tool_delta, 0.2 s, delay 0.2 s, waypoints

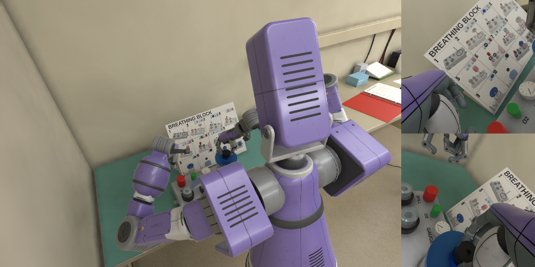R 75 716 776, 0 100 -2, -92 0 38, 28, tips 13 26 124, 24 68 125, 6 69 125, -10 43 56. L -155 698 698, 0 100 0, 5 0 -100, 19, tips 17 -23 107, 17 -70 108, 6 -44 74, -10 -40 66. Base. Camera 910, -4 61 79, 100 7 0

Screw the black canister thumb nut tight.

R499500500500500501508t500495500i500505500m501505500r500499500 L500500500500500500501t500501500i500499500m500500499r500500500 B500500500
